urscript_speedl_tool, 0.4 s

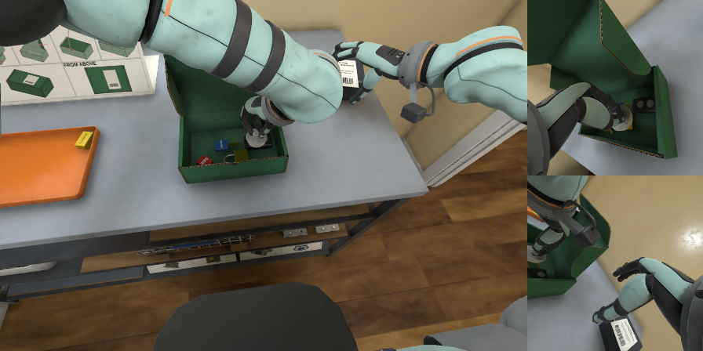R 157 294 381, -32 89 33, -61 -46 64, 70, tips 12 -2 105, 18 81 106, 3 80 106. L 2 379 324, 0 100 0, 74 0 -67, 0, tips 12 -36 103, 17 -41 103, 3 -55 106. Base. Head -8 50. Camera 1303, 2 86 50, 100 -2 0

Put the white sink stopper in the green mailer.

speedl(in_tool([0.001, 0.001, 0.000, 0.00, 0.00, 0.00]), a=5) # right
rq_move(34) # right
set_thumb([0.000, 0.000, 0.000]) # right
set_index([0.000, 0.000, 0.000]) # right
set_middle([0.000, 0.000, 0.000]) # right
speedl(in_tool([0.014, 0.010, 0.000, 0.00, 0.00, -0.01]), a=5) # left
rq_move(255) # left
set_thumb([0.000, 0.000, 0.000]) # left
set_index([0.000, 0.000, 0.000]) # left
set_middle([0.000, 0.000, 0.000]) # left
set_base([0.000, 0.000, 0.000])
set_head([0.00, 0.00])
